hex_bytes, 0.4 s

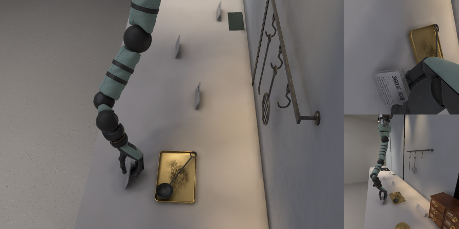R -232 1105 627, -26 83 -50, 91 38 17, 15, tips 15 32 124, 22 62 126, 5 62 126, -12 62 121, -31 63 110. Base. Camera 1142, -5 78 63, 100 6 0

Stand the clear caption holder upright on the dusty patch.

6F67D96667FE808854BD77FF7AB80080184480880084C7FF7FE8487F97ED84D800800800800
